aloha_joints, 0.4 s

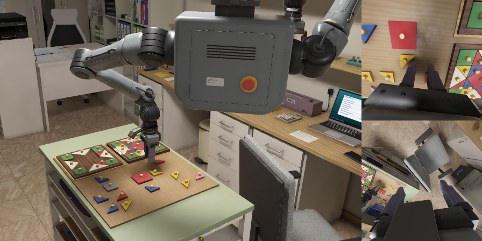R joints 140 29 -129 98 -75 40 149, 496 -219 531, 0 0 -100, 0 -100 0, 94. L joints 51 66 -96 112 -55 -29 75, 294 333 68, 0 1 -100, 80 60 1, 30. Torso joints 708. Base. Camera -1138 -34 866, 91 15 -39, 17 -99 2
[0.896, 1.152, -1.683, 1.962, -0.959, -0.514, 1.306, 0.32, 2.449, 0.514, -2.244, 1.715, -1.309, 0.705, 2.605, 1.00, 0.708, 0.000, 0.000, 0.000]

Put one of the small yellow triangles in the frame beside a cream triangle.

[0.883, 0.960, -1.702, 2.045, -1.075, -0.654, 1.571, 0.32, 2.451, 0.513, -2.244, 1.712, -1.311, 0.709, 2.602, 1.00, 0.707, 0.000, 0.000, 0.000]
